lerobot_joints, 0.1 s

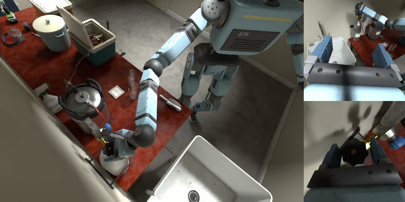R joints 53 44 -23 58 0 -90 -110, 702 -769 459, 8 -74 -67, -99 -10 0, 68. L joints 43 30 -26 125 -99 52 -16, 512 88 673, 30 -95 -7, -95 -29 -12, 94. Torso joints 498. Camera 838 -682 1075, -50 13 -86, 6 99 12
{"right_j1.pos": 52.8, "right_j2.pos": 44.4, "right_j3.pos": -22.9, "right_j4.pos": 58.4, "right_j5.pos": -0.2, "right_j6.pos": -90.1, "right_j7.pos": -110.1, "right_grip.pos": 72, "left_j1.pos": 42.7, "left_j2.pos": 29.8, "left_j3.pos": -25.7, "left_j4.pos": 125.4, "left_j5.pos": -99.0, "left_j6.pos": 52.4, "left_j7.pos": -16.1, "left_grip.pos": 100, "t1.pos": 498.1}

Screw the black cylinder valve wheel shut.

{"right_j1.pos": 49.8, "right_j2.pos": 46.5, "right_j3.pos": -21.4, "right_j4.pos": 62.6, "right_j5.pos": 3.6, "right_j6.pos": -85.8, "right_j7.pos": -115.7, "right_grip.pos": 72, "left_j1.pos": 42.8, "left_j2.pos": 29.8, "left_j3.pos": -25.7, "left_j4.pos": 125.4, "left_j5.pos": -99.1, "left_j6.pos": 52.5, "left_j7.pos": -16.0, "left_grip.pos": 100, "t1.pos": 497.2}
